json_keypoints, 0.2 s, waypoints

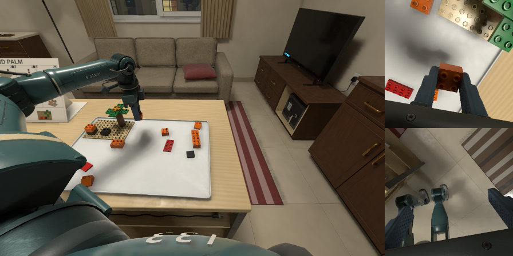R 392 -279 273, 0 0 -100, 0 -100 0, 110. L 436 511 106, 1 0 -100, 77 64 0, 30. Base. Head 31 41. Camera 102 43 493, 65 39 -66, 51 -86 0
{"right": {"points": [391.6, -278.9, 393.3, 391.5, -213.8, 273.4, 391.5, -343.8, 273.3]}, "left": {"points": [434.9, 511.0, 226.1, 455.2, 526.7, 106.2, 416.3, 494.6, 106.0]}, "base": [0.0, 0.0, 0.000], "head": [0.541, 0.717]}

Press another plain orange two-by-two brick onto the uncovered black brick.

{"right": {"points": [391.4, -278.6, 393.5, 391.4, -213.6, 273.5, 391.4, -343.6, 273.4]}, "left": {"points": [401.8, 560.7, 250.7, 410.9, 566.1, 130.7, 394.4, 554.8, 130.6]}, "base": [-0.1, 0.0, 0.000], "head": [0.539, 0.717]}
